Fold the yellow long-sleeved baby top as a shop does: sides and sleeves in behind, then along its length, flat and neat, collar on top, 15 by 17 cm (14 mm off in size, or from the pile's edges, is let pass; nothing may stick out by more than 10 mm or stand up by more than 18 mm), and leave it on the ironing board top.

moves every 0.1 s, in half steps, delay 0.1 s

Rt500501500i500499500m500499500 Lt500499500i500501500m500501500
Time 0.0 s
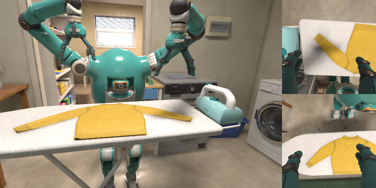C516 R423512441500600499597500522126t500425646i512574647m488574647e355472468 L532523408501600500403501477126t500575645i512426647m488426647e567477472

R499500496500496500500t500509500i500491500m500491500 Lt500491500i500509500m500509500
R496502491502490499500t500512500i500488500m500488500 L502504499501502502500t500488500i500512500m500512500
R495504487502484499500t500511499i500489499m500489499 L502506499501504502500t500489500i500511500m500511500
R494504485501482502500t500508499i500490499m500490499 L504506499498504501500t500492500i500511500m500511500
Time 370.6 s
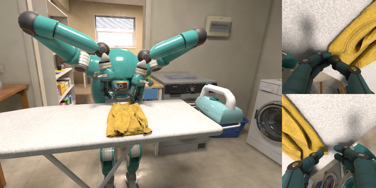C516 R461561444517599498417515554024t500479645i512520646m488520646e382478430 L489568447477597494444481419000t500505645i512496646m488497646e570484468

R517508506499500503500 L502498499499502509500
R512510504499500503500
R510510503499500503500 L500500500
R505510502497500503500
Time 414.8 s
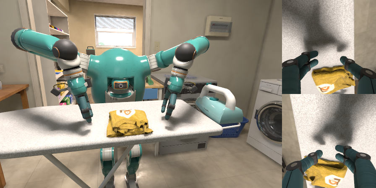C516 R450561381522598503461506592030t500476645i512523646m488523647e377495423 L524562395478598496493495400060t500539646i512462647m488462647e571495463

R519506482498500507500 L485506489502496493500e476494483
R519508482498500507500 L485506489502496495500e475492484
R520508484498500507500e537496490 L485508489502496495500
R520508484498500505500 L483508489500496494500
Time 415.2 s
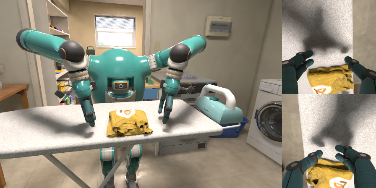C516 R454562377517599503461504592030t500476645i512523646m488523647e384495420 L521563392483599498495497400076t500547645i512454647m488454647e566494460

R518506485498500505500 L483508489500498494500
R517510487500500506500 L484510491502498493500
R517508489498500507500 L484510493502496495500
R516508492498500507500 L485508495502496495500
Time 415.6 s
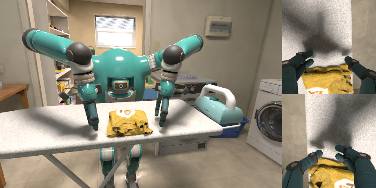C516 R458564374512599503460503592030t500476645i512523646m488523647e391495418 L518565390488599498497498400076t500547645i512454647m488454647e561494456

R514508497498500505500 L486508497502496493500
R512510498498500505500 L486508497500496494500
R510508498498500507500 L488508496500496494500
R510508498500500506500 L489508498502496495500
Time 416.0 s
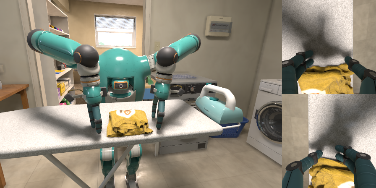C516 R461566373508600501460502592030t500476645i512523646m488523647e396496417 L515567389492600498500498400076t500547645i512454647m488454647e557494454

R510506498500500506500 L489508498502496495500
R508506499500500504500 L491506499500498494500
R507506502499500503500 L494506500500498496500
R504504500 L494504500
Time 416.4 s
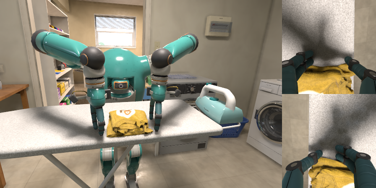C516 R462567373504600501460501592030t500476645i512523646m488523647e401497416 L513568389497600499503499400076t500547645i512454647m488454647e554494452

R504504500 L496504500
R506502500 L496502500
R507500502 L496500500
R507500502 L493500498
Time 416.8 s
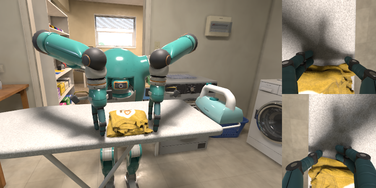C516 R464568373504600501460501592030t500476645i512523646m488523647e402497416 L512569389497600500503500400076t500547645i512454647m488454647e553494451

R507500502 L491500499
R507500502 L491500499
R509500501 L491500499
R509500501 L493500498
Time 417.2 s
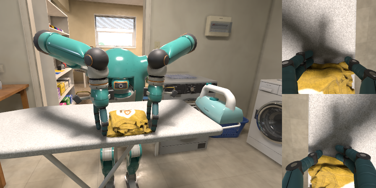C516 R465568374504600501460501592030t500476645i512523646m488523647e403497416 L510569389497600500503500400076t500547645i512454647m488454647e552494450

R509500501 L493500498
R509500501 L490500497
R507500502 L491500499
R505502502 L493500498
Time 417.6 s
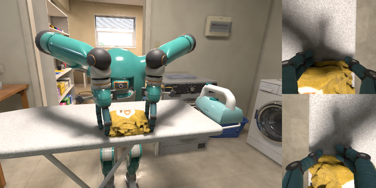C516 R467568374504600501460501592030t500476645i512523646m488523647e405497416 L508569388497600500503500400076t500547645i512454647m488454647e551494450

R504500500 L493500498
R506500500
L498502501
hold
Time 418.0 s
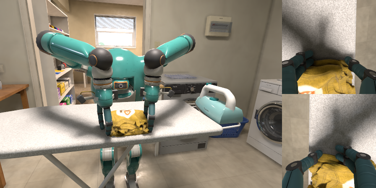C516 R468568374504600501460501592030t500476645i512523646m488523647e406497416 L507569388497600500503500400076t500547645i512454647m488454647e550494449

hold
R497500499 L502500499
R496500500 L504500500
R494500500 L505500502
R493500498 L507500502
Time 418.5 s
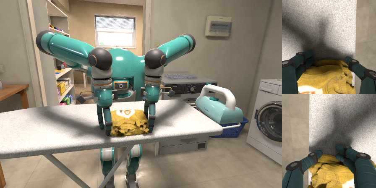C516 R468568374504600501460501592030t500476645i512523646m488523647e406497416 L508569388497600500503500400076t500547645i512454647m488454647e550494449

R490500497 L509500501
R490500497 L509500501
R491500499 L509500501
R489500500 L511498502
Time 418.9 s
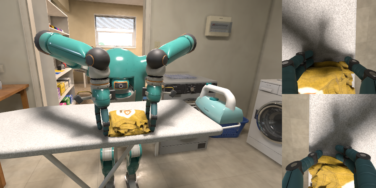C516 R466568374504600501460501592030t500476645i512523646m488523647e404497416 L509569389497600500503500400076t500547645i512454647m488454647e551494450

R487498499 L513498501
R486498497 L513498501
L509500501
hold
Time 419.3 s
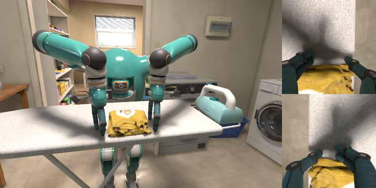C516 R463567373504600501460501592030t500476645i512523646m488523647e402497416 L512568389497600499503500400076t500547645i512454647m488454647e553494451

hold
hold
R494498500 L506498500t500491500i500508500m500508500
R485494499 L513494501499500503500t500488500i500512500m500512500
R481490501500500496500 L518490502500500504500t500488500i500512500m500512500
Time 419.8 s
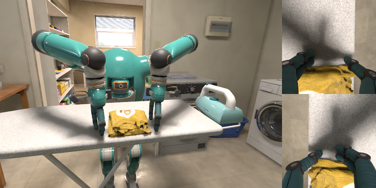C516 R462567373504600501460501592030t500476645i512523646m488523647e401497416 L513568389497600499503500400068t500542646i512458647m488458647e553494451

R481488501500500494500 L518488502500500504500t500488500i500512500m500512500
R479484502502500493500 L518484502498500507500t500488500i500512500m500512500
R478480504501500491500 L518480502497500510500t500497499i500503499m500503499
R479478506502500489500 L520480501498500511500t500488497i500510498m500510498
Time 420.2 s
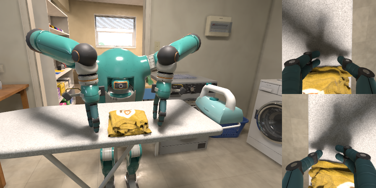C516 R458564374508600501460502592030t500476645i512523646m488523647e395496417 L517565389492600498503499400038t500528646i512472647m488473647e558494454

R478478504502500489500 L520478501500500511500t500498500i500502500m500502500
R476478505502500489500 L520476501500500511500t500489497i500509498m500509498
R477478507502500489500 L519476499498500511500t500502502i500501501m500500501
R479476506502500489500 L519478499498500511500t500495499i500504499m500504499
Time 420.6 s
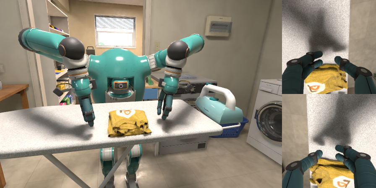C516 R453559375517599502461505592030t500476645i512523646m488523647e387495419 L521560390484599498503498400024t500520644i512478645m488479645e563493457

R481478505503500490500 L517478500498500511500t500504502i500498501m500498501
R482482505503500490500e475494512 L515480501497502510500
R486484503503500492500 L513484501499500509500t500504501
R493490503500500496500 L507490502
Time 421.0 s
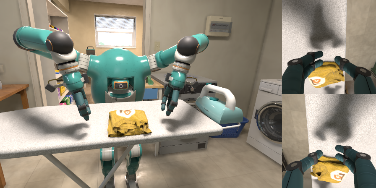C516 R449555376524597504461506592030t500476645i512523646m488523647e379494422 L524556390476597496503496400028t500523645i512478646m488478646e567494460

hold
hold
hold
L487500494501500497500t500495500i500504500m500504500
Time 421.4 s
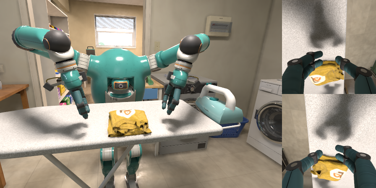C516 R449554376525597504461507592030t500476645i512523646m488523647e378494423 L525555390475597496504497400029t500524645i512477646m488478646e568494461

L474500489505500496500
L464500484507500495500t500495500i500504500m500505500
L461502483505498496500t500495500i500504500m500505500
L459500482505498496500t500495500i500504500m500504500e456498474
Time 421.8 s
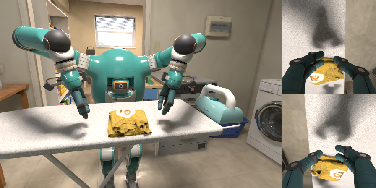C516 R449554376525597504461507592030t500476645i512523646m488523647e378494423 L519555387477597499504500400020t500519645i512481646m488482646e563494457

R500500500 L457500482506498498500t500495500i500504500m500505500e450498470
L457500482506498498500t500495500i500504500m500505500
L459502482505500496500i500504500m500505500
L461500483505500496500i500504500
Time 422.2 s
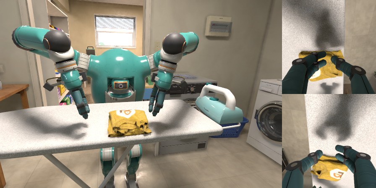C516 R449554376525597504461507592030t500476645i512523646m488523647e378494423 L510555383479598503505504400009t500512645i512486646m488488646e553494451

L465500486507498495500t500498499i500501499
L470500488507498495500t500493497i500505498m500505498
L474502489505498496500t500499500i500501500m500501500
L480502493505498496500t500497499i500503500m500503499
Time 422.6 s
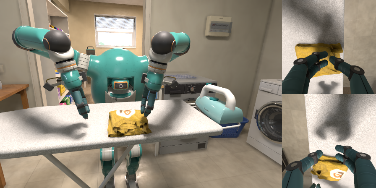C516 R449554376525597504461507592030t500476645i512523646m488523647e378494423 L503555381483598507506509401000t500508644i512490645m488492646e543496446

L485504495505500496500t500504502i500500501m500498501
L488510496505500496500t500503501i500500501
L490514495505498496500
L492520497
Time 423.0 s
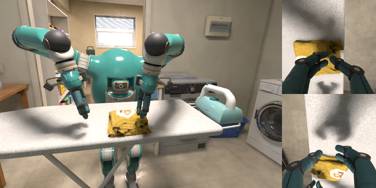C516 R449554376525597504461507592030t500476645i512523646m488523647e378494423 L500556380485598511507512401002t500510645i512490646m488491646e536499443

L495522498
L497522499
L497522497
L497520499
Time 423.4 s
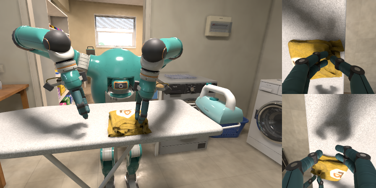C516 R449554376525597504461507592030t500476645i512523646m488523647e378494423 L499561379486598512508513401004t500511645i512490647m488490646e534501442

L499516498
L501510497
L501504497
L501500497
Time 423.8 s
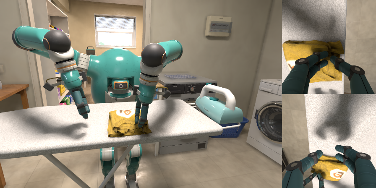C516 R449554376525597504461507592030t500476645i512523646m488523647e378494423 L499564379486598512508513401004t500511645i512490647m488490646e534503442

L502500495
L502500495
L502500495
L503500492
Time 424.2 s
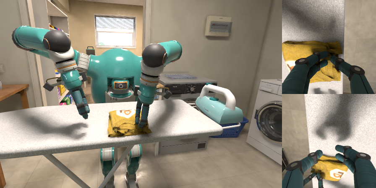C516 R449554376525597504461507592030t500476645i512523646m488523647e378494423 L499564378486598512508513401004t500511645i512490647m488490646e533504441

L503502492
L504500494
L502500495
L502500495
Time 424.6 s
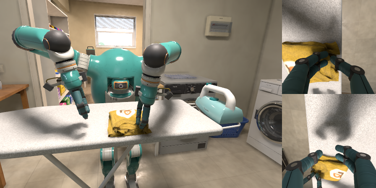C516 R449554376525597504461507592030t500476645i512523646m488523647e378494423 L500564376486598512508513401004t500511645i512490647m488490646e531505441

hold
L501500497
hold
hold
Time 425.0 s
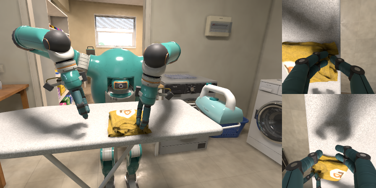C516 R449554376525597504461507592030t500476645i512523646m488523647e378494423 L500564375486598512508513401004t500511645i512490647m488490646e530506440

hold
L501496502
L500492500
L500486500
L500484500
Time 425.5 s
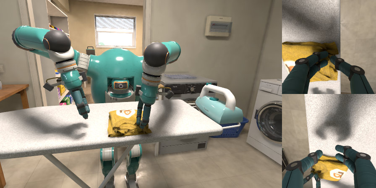C516 R449554376525597504461507592030t500476645i512523646m488523647e378494423 L500563376486598512508513401004t500511645i512490647m488490646e530505440

L501480502
L499478503
L499486503
hold
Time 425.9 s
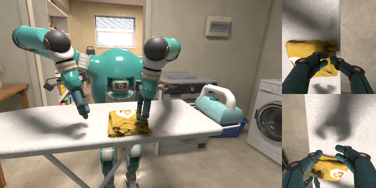C516 R449554376525597504461507592030t500476645i512523646m488523647e378494423 L500559376486598511508513401004t500511645i512490647m488490646e530503441

L500500500
hold
R501498502 L501498502t500505500i500496500m500495500
R509496507503502501500 L499494509t500513500i500487500m500487500
R518492512503506501500 L496490517496498501500
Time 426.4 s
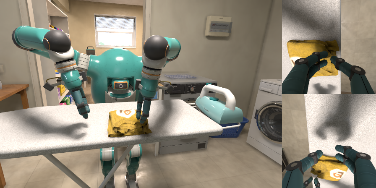C516 R449554376525597504461507592030t500476645i512523646m488523647e378494423 L500559376486598512508513401006t500512645i512489647m488489646e530503441

R524490519503508501500 L494488524
R528490522503508503500 L494486528497496503500
R530492523503508503500 L492486529497496503500
R533494524501508502500 L492486529494498502500m500499500
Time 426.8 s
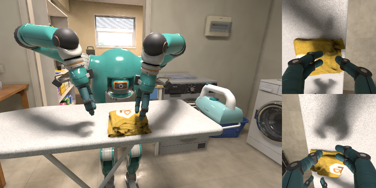C516 R454552380524597505467504594030t500476645i512523646m488523647e380492423 L499556381484598509510510401029t500524645i512477647m488478646e537498444

R533496524501508502500 L492490529494498502500
R533496524503508503500 L493492531497498503500e528472522
R533498526503508503500 L493494531497498503500e525474520
R533498526503508501500 L495498532496496501500
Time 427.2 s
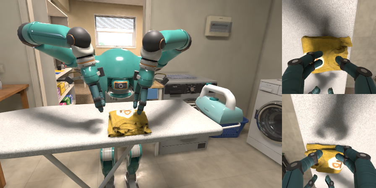C516 R461551385523597505472502596030t500476645i512523646m488523647e385490422 L497554387483598505511507401030t500524645i512477647m488477647e545492448

R533502526503508501500 L494502534496496501500
R535506525501508502500 L494506534497498503500
R538512526501508504500 L493510533497498503500
R535518525503508503500e529492497 L494512530496498501500
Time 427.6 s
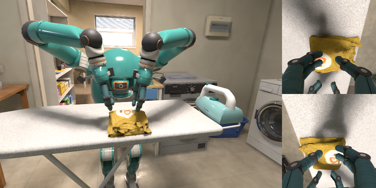C516 R469552391521598504478500598030t500476645i512523646m488523647e389488422 L495555395481598501514504401030t500524645i512477647m488477647e551488453

R530522523503508501500 L497514525496498501500
R524520517501508502500 L496516519497498503500
R512520508 L499516509499498503500
R503516503 L501514502
